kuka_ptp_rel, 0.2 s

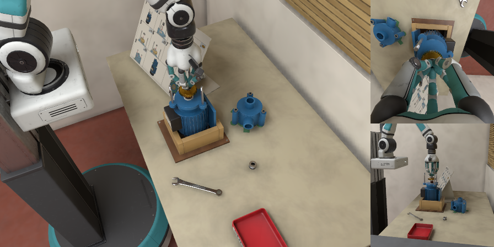R joints 14 13 129 0 38 -143, 449 -94 264, 0 0 -100, -63 77 0, 6, tips 0 -12 146, 11 -4 146, 7 8 146, -6 9 146, -11 -3 146. Torso joints 749. Base. Camera 230 -786 973, 17 60 -78, 93 -37 -8

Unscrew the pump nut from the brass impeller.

PTP_REL {A1 0.03, A2 0.05, A3 -0.04, A4 0.00, A5 0.03, A6 22.54}
GRIP(8.0)
SET_index({index_x 1.4, index_y -0.5, index_z 0.4})
SET_middle({middle_x 1.1, middle_y 2.2, middle_z 0.9})
SET_ring({ring_x -1.7, ring_y 1.2, ring_z 0.9})
SET_little({little_x -2.0, little_y -0.8, little_z 0.7})
